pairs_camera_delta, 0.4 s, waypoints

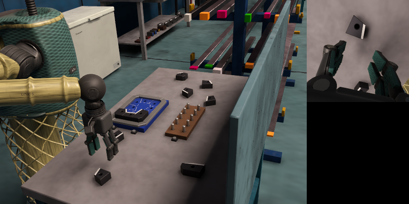R -168 161 1025, 8 88 47, -89 -15 43, 62. Base. Camera 687, -8 -88 -47

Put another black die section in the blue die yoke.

position x=-3 y=+55 z=-25 rotation rx=+0.3 ry=+10.0 rz=+5.7 | base forward=+0 left=+0 turn_left=+0.0
